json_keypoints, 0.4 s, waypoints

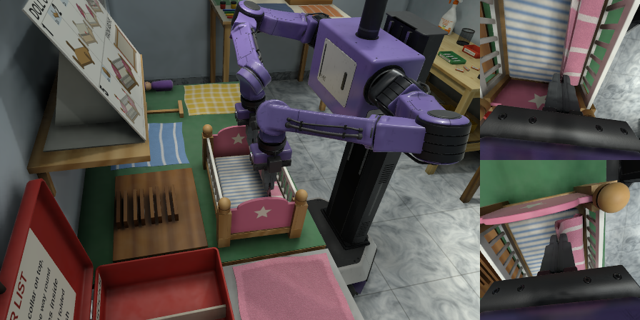R 421 91 140, -5 1 -100, -100 8 5, 3. L 435 284 139, -5 0 -100, -100 8 5, 3. Base. Camera 734 933 793, -24 -73 -63, -96 27 5
{"right": {"points": [426.9, 90.2, 259.4, 432.3, 89.9, 139.0, 409.3, 91.7, 140.2]}, "left": {"points": [441.2, 284.4, 259.0, 423.8, 285.3, 139.7, 447.1, 283.5, 138.6]}, "base": [0.0, 0.0, 0.000]}

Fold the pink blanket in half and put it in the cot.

{"right": {"points": [438.0, 89.0, 251.3, 440.2, 89.2, 130.9, 420.3, 90.7, 132.2]}, "left": {"points": [451.8, 282.4, 251.1, 431.9, 284.2, 132.2, 456.9, 282.3, 130.6]}}
